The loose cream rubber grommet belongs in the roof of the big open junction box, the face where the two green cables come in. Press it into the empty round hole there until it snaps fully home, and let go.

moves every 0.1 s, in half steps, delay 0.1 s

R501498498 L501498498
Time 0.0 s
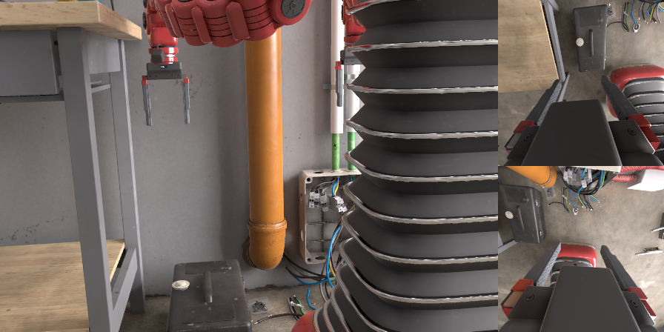C512 R572534578500600500600500509080e566472530 L449539545500600500600500509080e466476499

R501500498 L502500501
R501510498e501512503 L503508499e501514503
R503524499e502526501 L503522499e501526503
R503538499e502540501 L501536498e499538502
R501550498e502552501 L500550500e502550501
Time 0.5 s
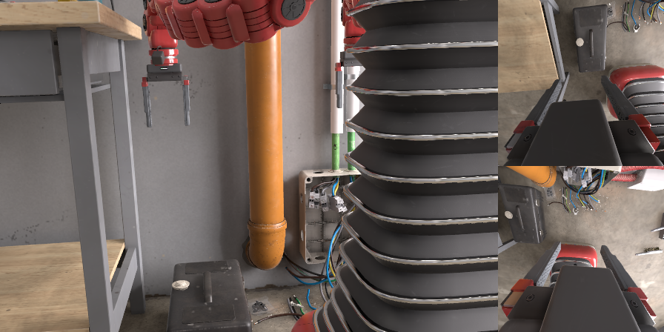C512 R572536578500600500600500509080e566475530 L449541545500600500600500509080e466479500

R501558498e502556501 L501558498e502556501
R501562498e502562501 L503560499e502560501
R501558498e502560501 L501558498e502560501
R501552498e502556501 L501552498e501556503
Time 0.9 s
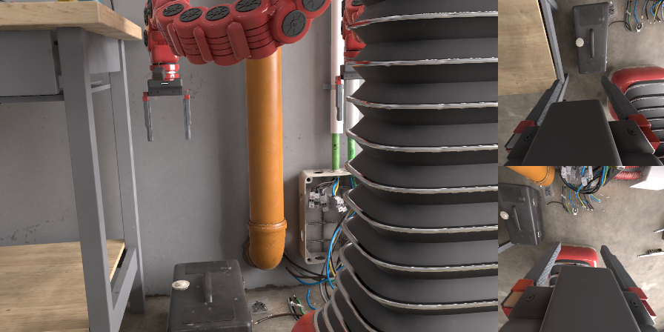C512 R572545578500600500600500509080e566482530 L449550545500600500600500510080e466486500

R500552500e502556501 L501552498e500558500
R501552498e502554501 L501550498e499554502
R501556498e502558501 L501554498e502558501
R501550498e502552501 L500548500e501550503
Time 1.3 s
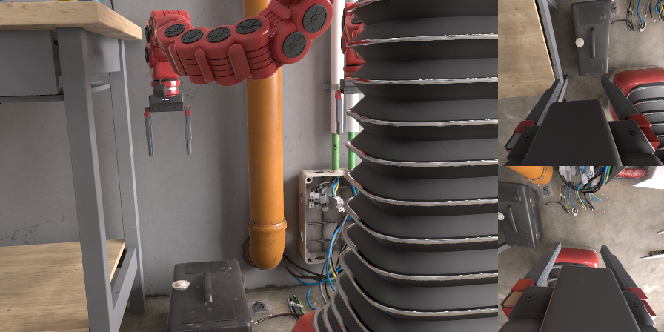C512 R572554578500600500600500509080e566491530 L449559545500600500600500509080e466496500

R501546498e501550503 L501546498e501548503
R501548498e501552503 L501548498e499550502
R503554499e501558503 L501552498e500556500
R502554501e502558501 L503552499e501558503
